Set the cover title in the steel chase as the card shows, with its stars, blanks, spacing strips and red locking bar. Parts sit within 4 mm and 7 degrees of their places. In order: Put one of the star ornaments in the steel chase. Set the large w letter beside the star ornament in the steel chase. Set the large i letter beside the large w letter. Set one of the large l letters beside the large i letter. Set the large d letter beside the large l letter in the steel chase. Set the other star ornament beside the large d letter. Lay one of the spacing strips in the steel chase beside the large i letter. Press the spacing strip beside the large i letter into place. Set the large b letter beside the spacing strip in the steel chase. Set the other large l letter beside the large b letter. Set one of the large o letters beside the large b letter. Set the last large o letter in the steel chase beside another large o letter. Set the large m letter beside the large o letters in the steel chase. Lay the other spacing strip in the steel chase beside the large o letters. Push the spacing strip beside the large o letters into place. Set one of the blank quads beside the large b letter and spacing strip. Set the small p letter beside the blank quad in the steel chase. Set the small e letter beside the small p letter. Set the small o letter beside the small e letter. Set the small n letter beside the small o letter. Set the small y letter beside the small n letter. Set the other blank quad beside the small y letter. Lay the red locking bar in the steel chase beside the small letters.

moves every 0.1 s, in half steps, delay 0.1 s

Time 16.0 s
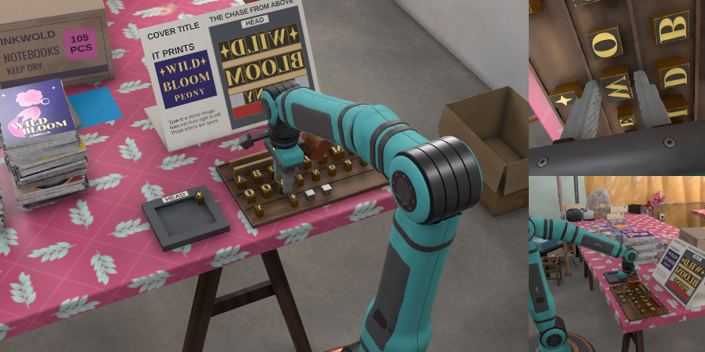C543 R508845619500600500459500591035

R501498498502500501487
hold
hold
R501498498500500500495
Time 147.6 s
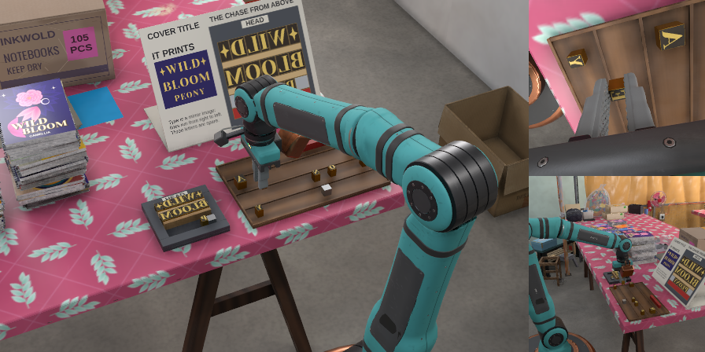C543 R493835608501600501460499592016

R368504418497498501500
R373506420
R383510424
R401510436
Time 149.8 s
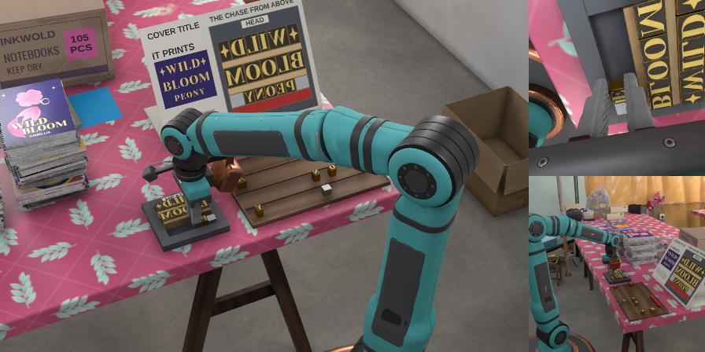C543 R459842587500600500459500591016

R507520499
hold
R505504498502500501510
R503500499502500501505
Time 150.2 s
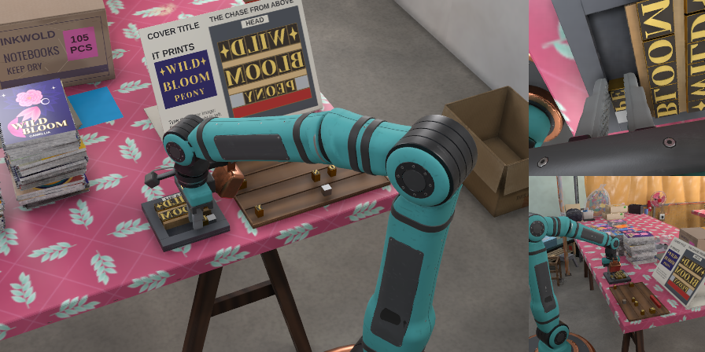C543 R460845587500600500459500591016

hold
hold
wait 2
R503482499
R504468500
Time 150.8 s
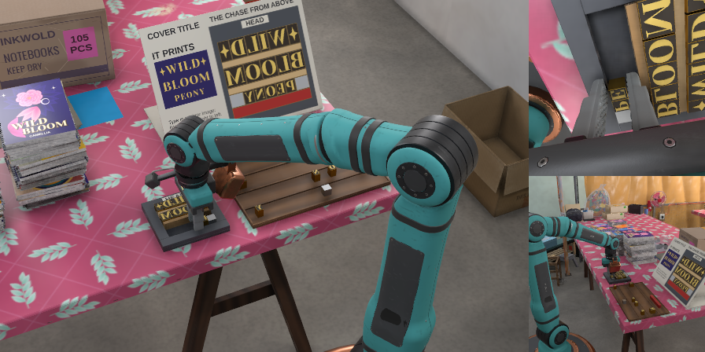C543 R460845587500600501459499591021

R518462508
R536468518
R561478534
R586482548500500500506
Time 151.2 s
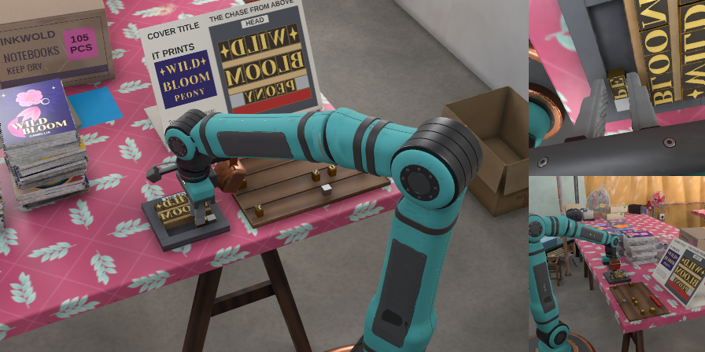C543 R462841588500600501459499591021

R607484559
R621484568
R628486571
R630490572
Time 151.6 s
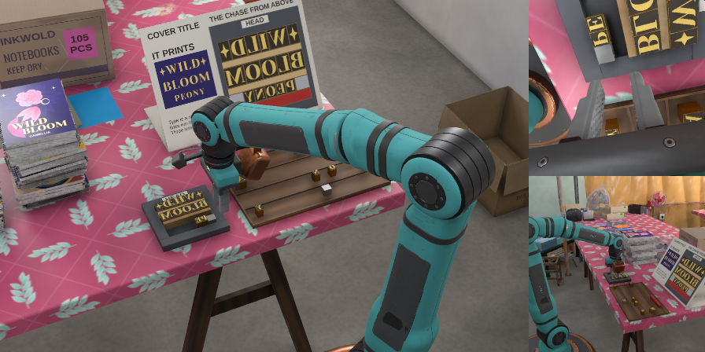C543 R476838597499600500459500591027

R632490573
R632494573
R632496573
R632498573
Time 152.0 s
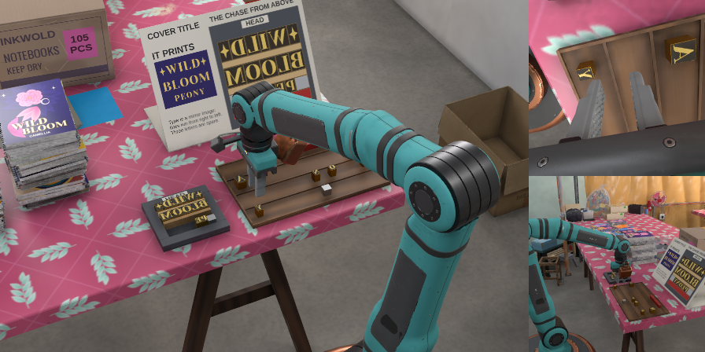C543 R495837608499600500459500591027

R632500573
R632502573
R626504570
R617506566
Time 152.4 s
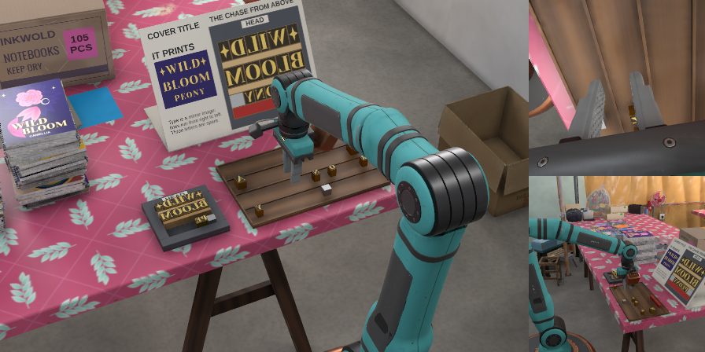C543 R515837619499600500459500591027

R600506556
R581506545
R557506530
R536504518
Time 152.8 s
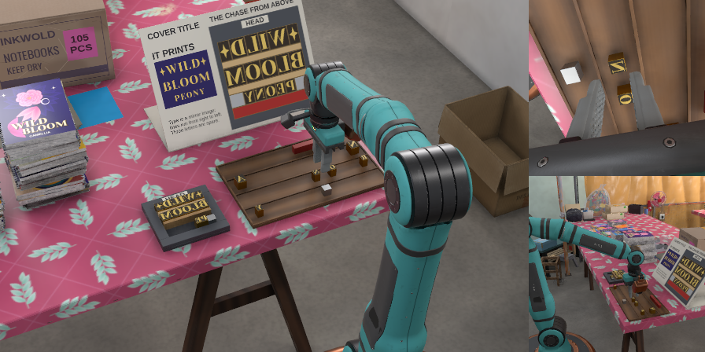C543 R531838629499600500459500591027

hold
R507500503
hold
hold
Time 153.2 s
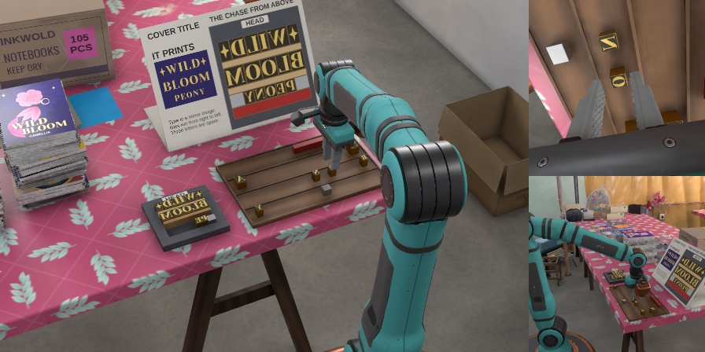C543 R536839631499600500459500591027

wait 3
R499498497
hold
hold
R498510499
R498522499
R498532499
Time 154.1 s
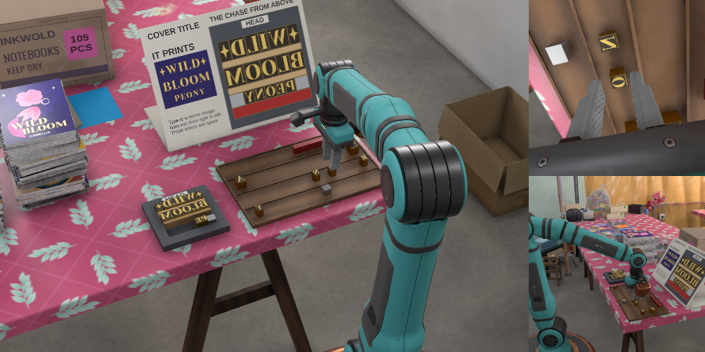C543 R535840631500600500459500591027

R498532499
R499522497
R501512498
R501504498
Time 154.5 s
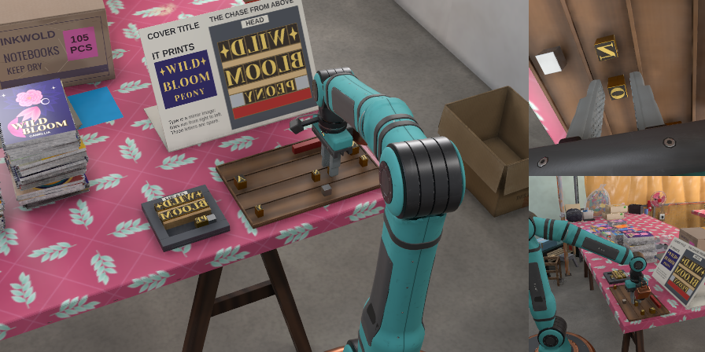C543 R535845631500600500459500591027

hold
hold
R501498498500500500486
hold
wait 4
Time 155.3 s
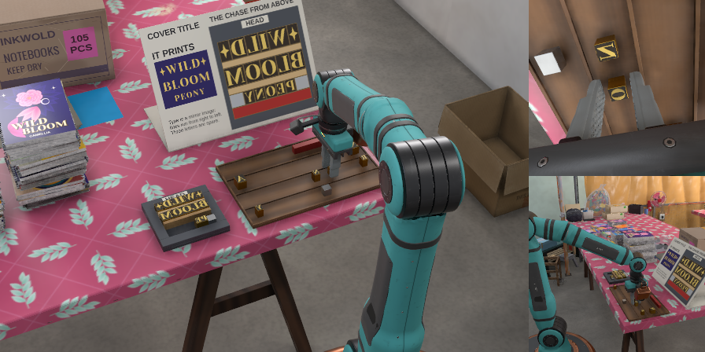C543 R535845631500600500459500591027

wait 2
R499492497500500500496
R499482497
R499468497
R501454498
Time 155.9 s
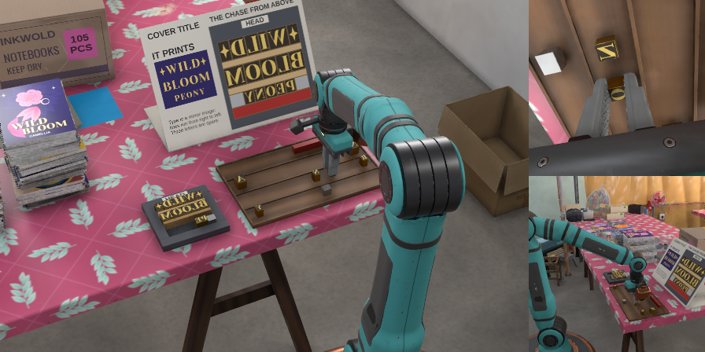C543 R535845631500600500459500591016

R494454495
R479462488
R457476474
R432484461
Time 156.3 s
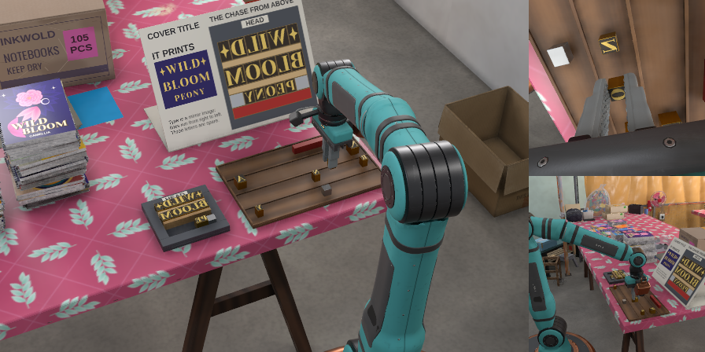C543 R534838631500600500459500591016

R412486447
R396486438
R387488434
R382490431
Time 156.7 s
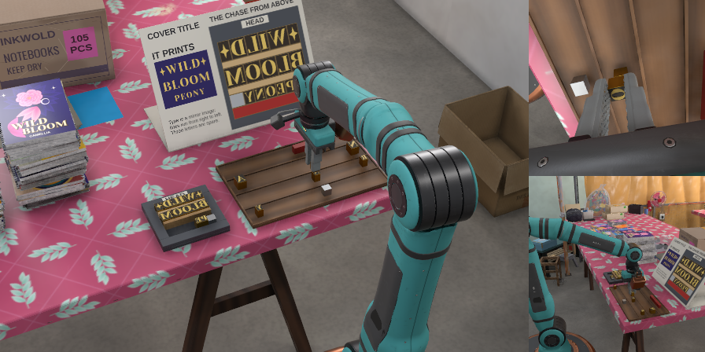C543 R523836624500600501459500591016

R380492430
R381494429
R381496429
R381498429
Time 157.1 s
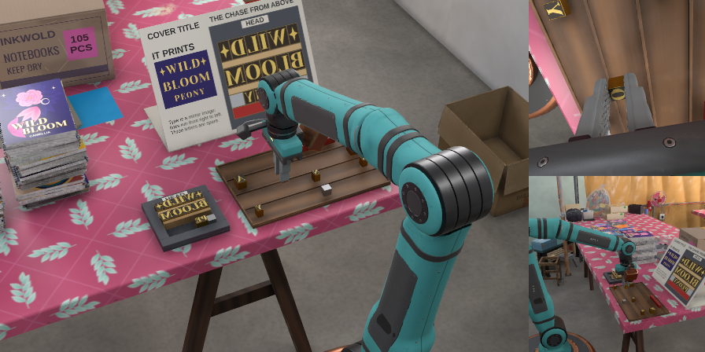C543 R505835614501600501459500591016

R380500431
R380500430
R380502431
R380504431
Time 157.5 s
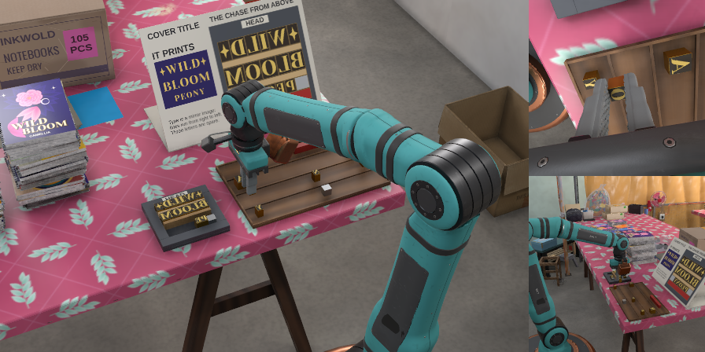C543 R486835603501600501459500591016

R384506432
R389508435
R402510440
R419510450
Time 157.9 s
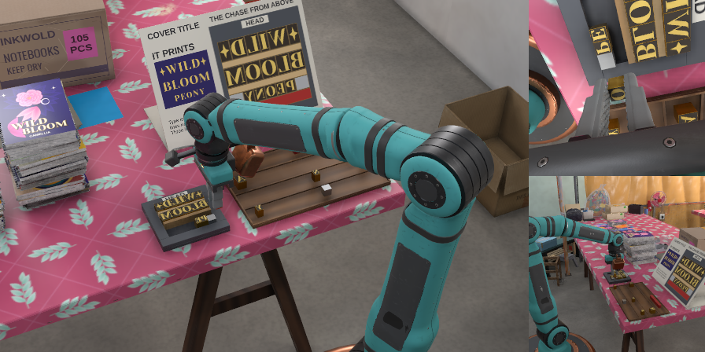C543 R468836593501600501459500591016

R439506464
R460504477
R477502487
hold
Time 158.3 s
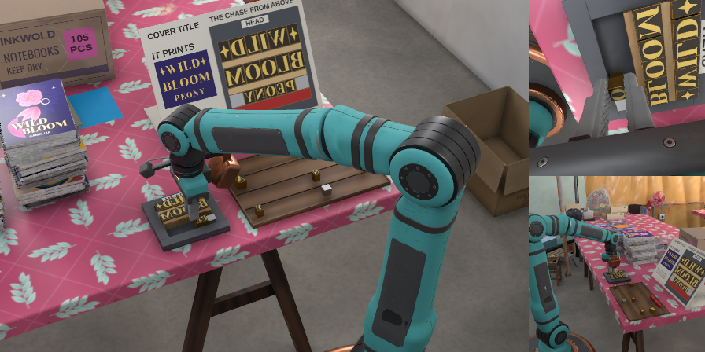C543 R457838587500600500459500591016

hold
R501498498
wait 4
R504496500
hold
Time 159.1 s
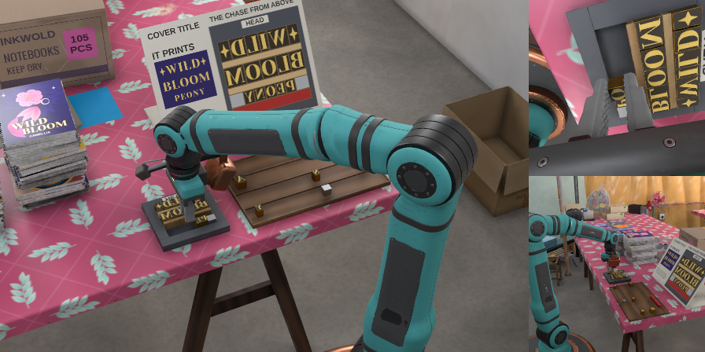C543 R456838586500600500459500591016

hold
R503498499
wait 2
R503510499
R503524497
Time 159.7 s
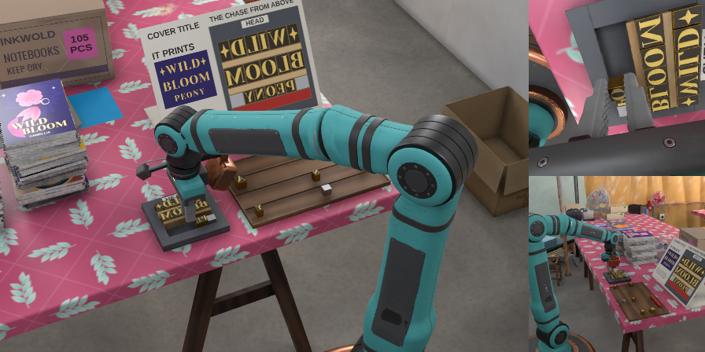C543 R456838586500600500459500591016

R503534497
R503536499
R504528500
R506520501
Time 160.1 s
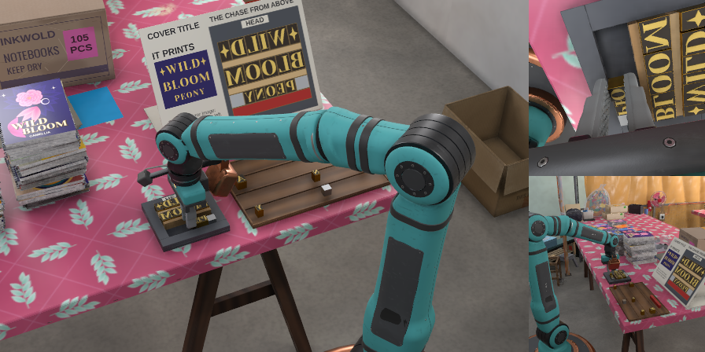C543 R456843586500600500459500591016

R507510499
R505504498500500500510
R503500499500500500505
hold
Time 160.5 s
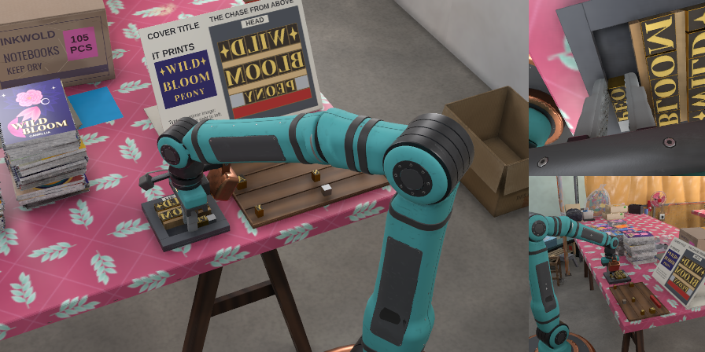C543 R457845586500600500459500591025

hold
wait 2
R501480498
R504466500
R516462507
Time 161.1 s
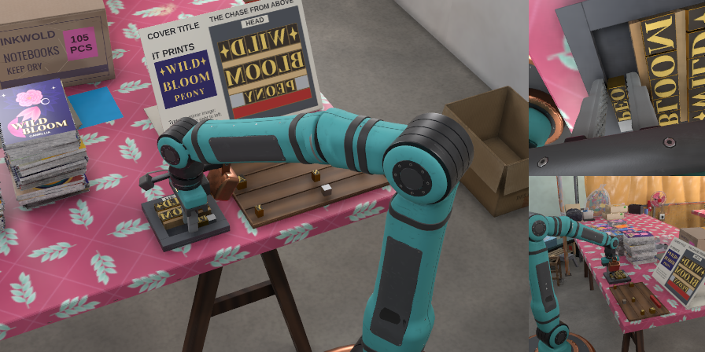C543 R457845586500600500459500591021

R532470517
R556480532
R579482544500500500506
R598484555
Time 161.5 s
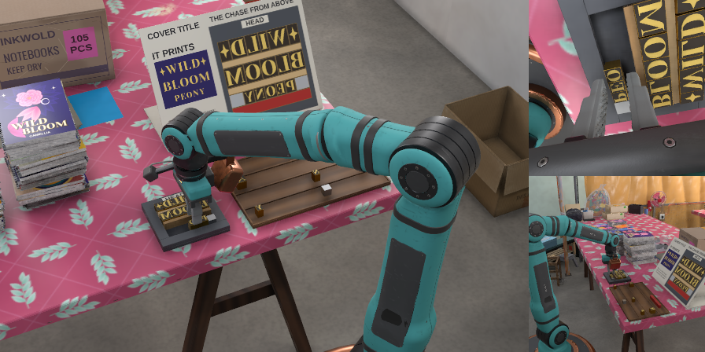C543 R460840588500600500459500591021

R611484561
R615486565
R619488567
R621490568
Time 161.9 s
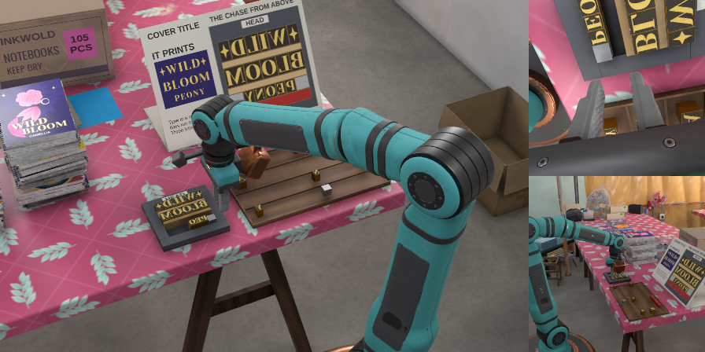C543 R476838597499600500459500591027

R621494568
R621496568
R620498570
R620500570
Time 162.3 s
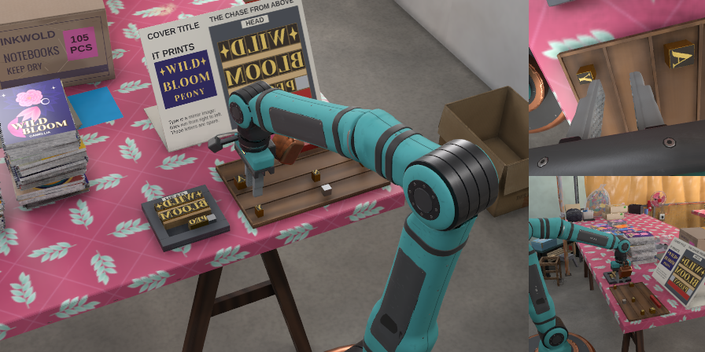C543 R494837608499600499459500591027

R618502569
R615504565
R606506561
R591506552
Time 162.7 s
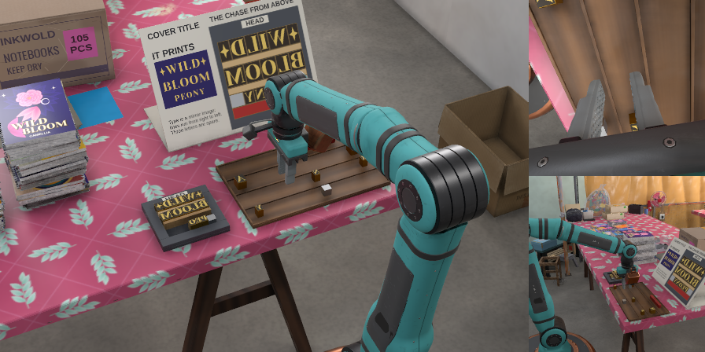C543 R512838618499600499459500591027

R573506542
R550504529
R532504517
R516502507
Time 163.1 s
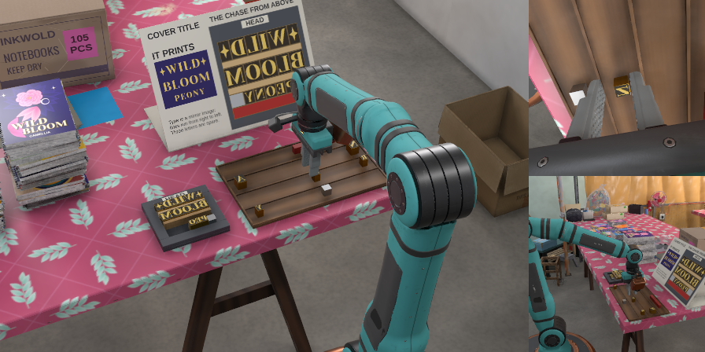C543 R524839626499600500459500591027

hold
hold
hold
hold
hold
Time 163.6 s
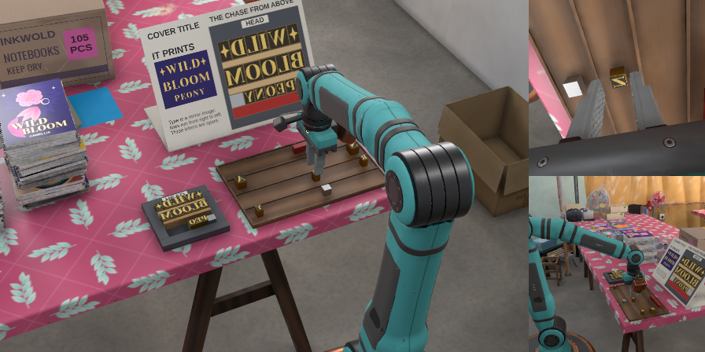C543 R526839627500600500459500591027

hold
R498498499
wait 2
R498510499
R498520499
R498530499500502500500
R501530498
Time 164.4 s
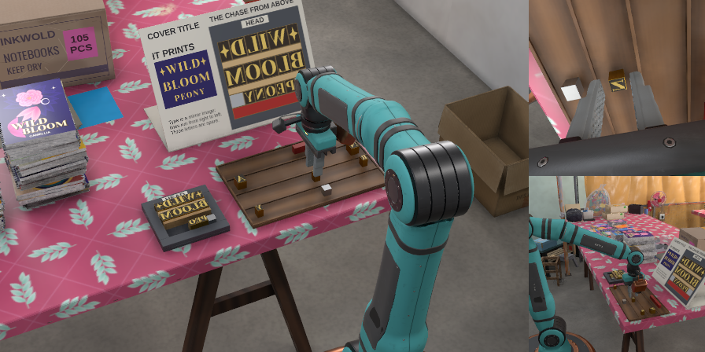C543 R526841627500600500459500591027

R501524498
hold
hold
R501500498
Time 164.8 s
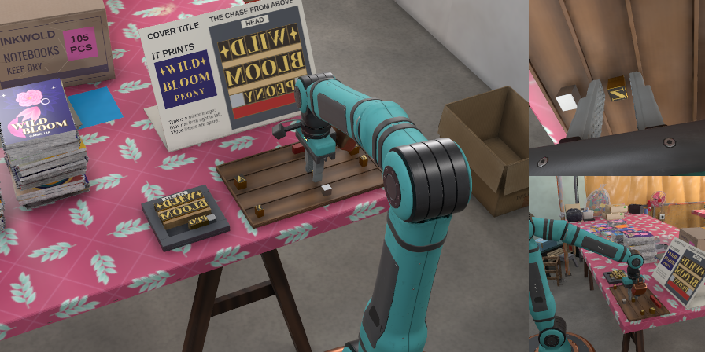C543 R526845627500600500459500591027

R501498498500500500486
hold
hold
hold
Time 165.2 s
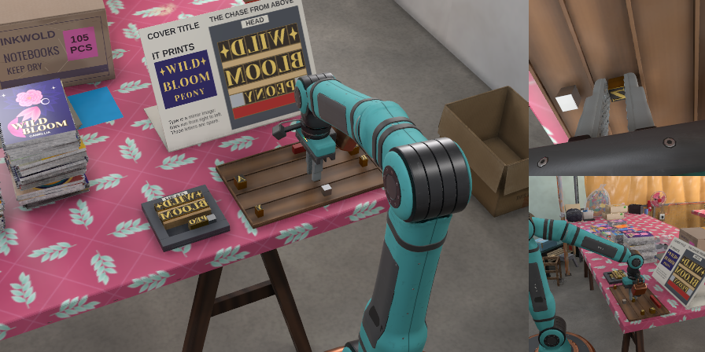C543 R526845627500600500459500591016

R501496498
R501486498500500500496
R501474498
R501460498
R497454497
R484458491
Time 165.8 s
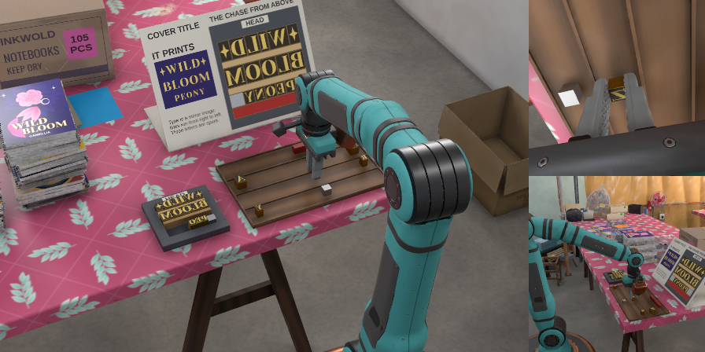C543 R526842627500600500459500591016

R468468479
R443478466
R419484451
R400486439
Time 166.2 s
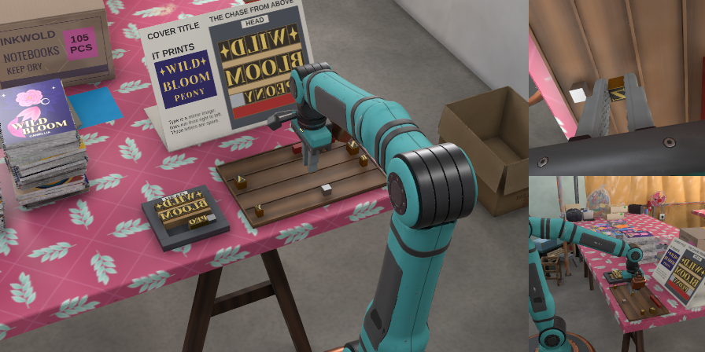C543 R522837625500600500460500591016

R387488430
R381490428
R377492426499498502500
R375494427
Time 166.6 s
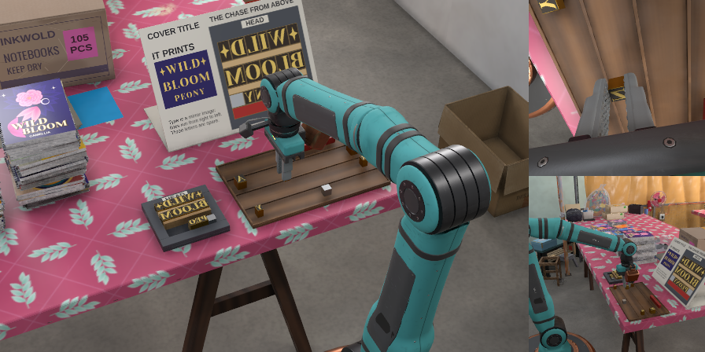C543 R506835615501600500460500591016

R376496425
R375498427
R375502426
R373504425
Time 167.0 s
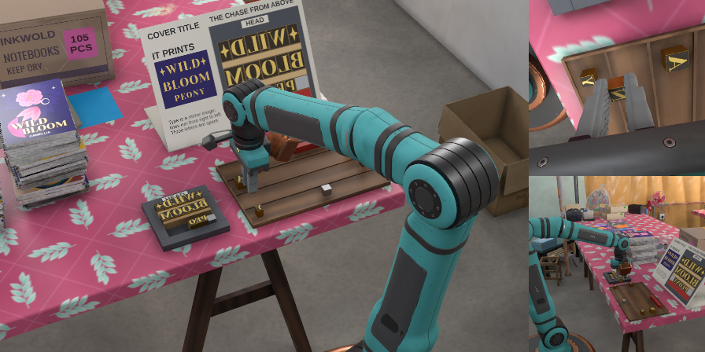C543 R487835604501600500459500591016

R375506426
R381506429
R390508433
R406508442
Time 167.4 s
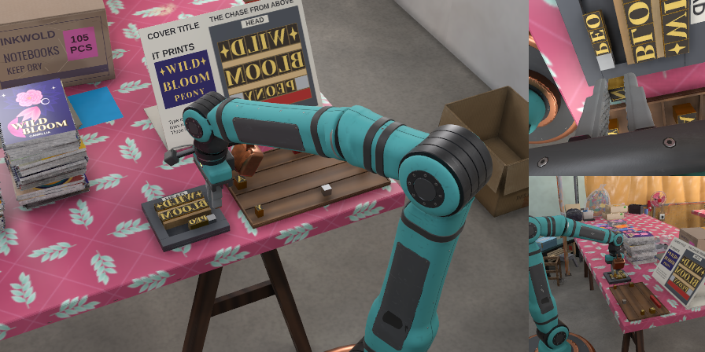C543 R468836593501600500459500591016

R424508455
R449506468
R469504482
R485502489
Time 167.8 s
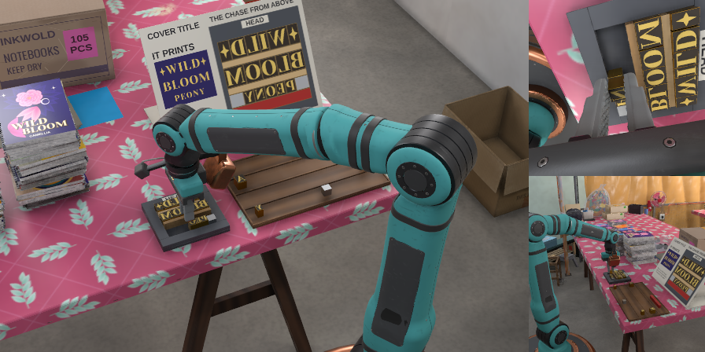C543 R455837586500600500459500591016

hold
hold
hold
hold
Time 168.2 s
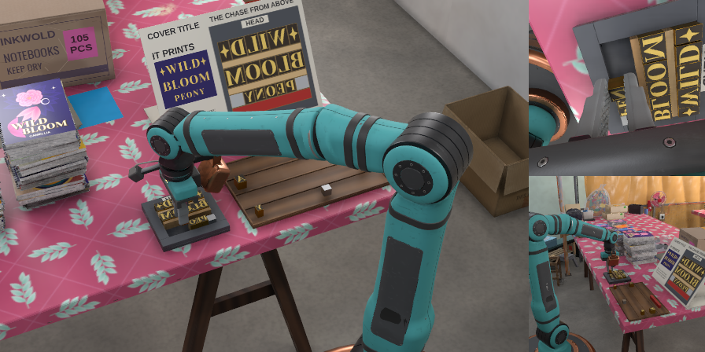C543 R453838584500600500459500591016

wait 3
R504496502
hold
hold
R503498499
hold
hold
R501512498
R502524496
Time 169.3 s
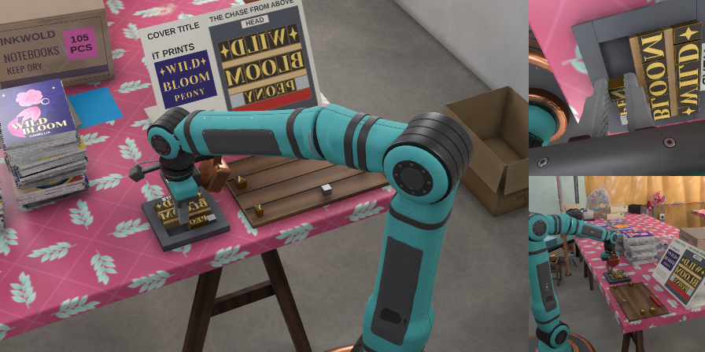C543 R453838585500600500459500591016

R502536496
R503536497
R505528498
R506518501
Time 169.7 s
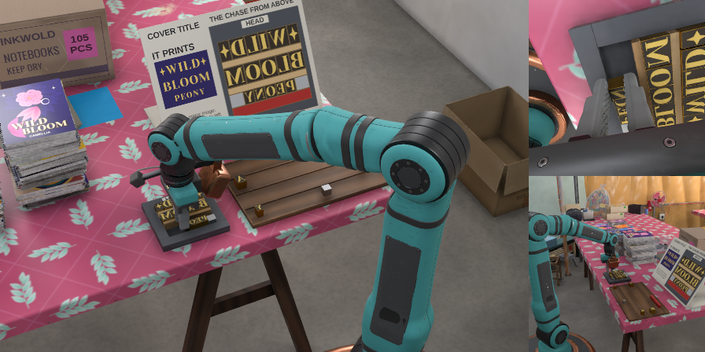C543 R453843584500600500459500591016

hold
R504504500500500500510
R503500499500500500505
hold
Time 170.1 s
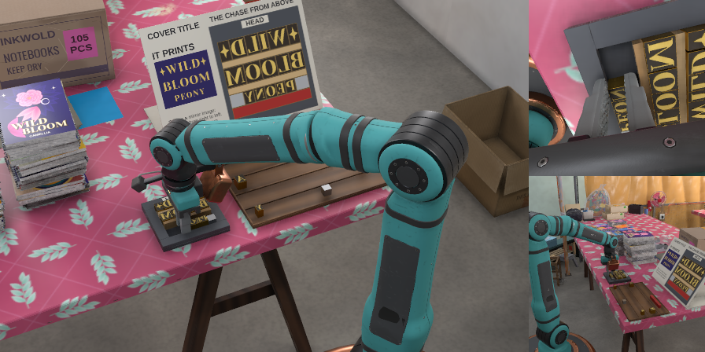C543 R453845584500600500459500591025

hold
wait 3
R501482498
R504466500
R518460504
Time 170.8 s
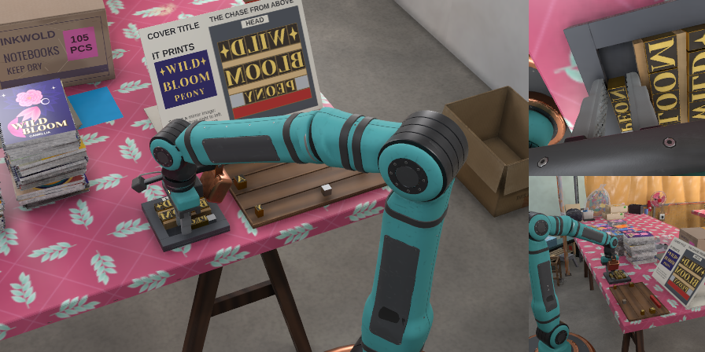C543 R453845584500600500459500591021

R539464511
R568470520
R594474529502498501506
R618480536
